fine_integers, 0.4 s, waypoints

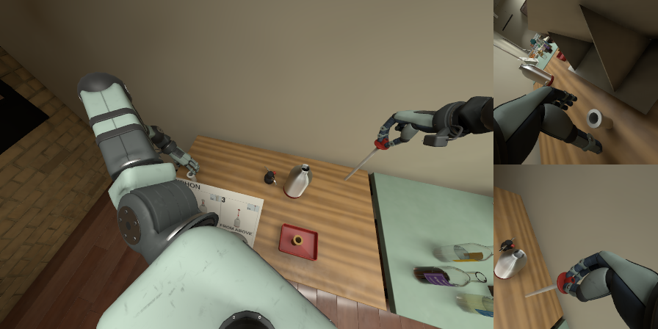R 563 -54 439, 0 0 -100, 65 76 0, 5, tips 13 29 104, 20 48 105, 5 46 105, -9 36 46. L 229 512 116, 0 1 -100, -28 96 1, 79, tips 12 7 104, 18 -85 106, 3 -86 106, -11 -85 102. Base. Head 40 58. Camera 107 47 774, 41 34 -85, 64 -77 0
56294,-5372,43922,-10871,-29444,-7,523,1259,2928,10419,2017,4783,10537,488,4639,10468,-875,3633,4646,22935,51230,11621,4453,-31059,-105,7931,1232,672,10437,1812,-8484,10561,289,-8553,10558,-1094,-8518,10238,0,0,0,6949,10048

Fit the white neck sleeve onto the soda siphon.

56290,-5368,43928,-10873,-29444,-7,0,1405,4236,9950,1783,3771,10135,481,4228,10266,-872,3589,4684,22987,50311,8172,4452,-31059,-100,5843,1246,-567,10462,1807,-7393,10580,291,-7440,10556,-1090,-7396,10237,-3,1,0,6920,10039
